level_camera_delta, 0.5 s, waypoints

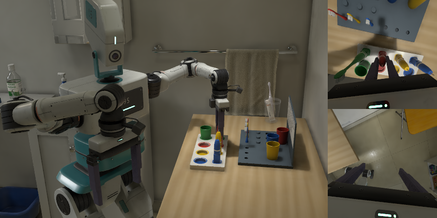R -143 566 915, 0 100 0, -67 0 -74, 128. L 226 724 1624, 0 100 0, 13 0 -99, 26. Base. Camera 816, -1 35 94, 100 4 0

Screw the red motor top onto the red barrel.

R499500500500500500500 L500500500500569500496 B500500500
